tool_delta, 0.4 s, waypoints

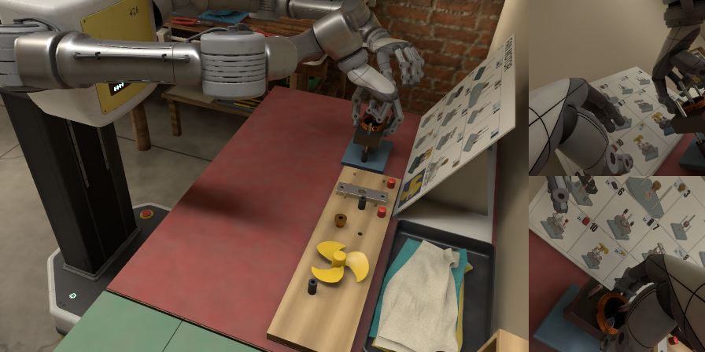R 253 588 916, -4 100 -9, 92 1 -40, 51, tips 13 17 134, 26 84 135, 7 84 135, -11 47 60. L 343 558 1053, 19 69 -70, -33 72 61, 39, tips 14 -23 134, 25 -79 136, 7 -79 135, -11 -80 132. Base. Camera 677, 0 63 78, 100 -1 0

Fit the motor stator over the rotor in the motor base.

R501500510500500500486t506549482i497474494m499474492r500500500 L500500500t500500500m500500500 B500500500
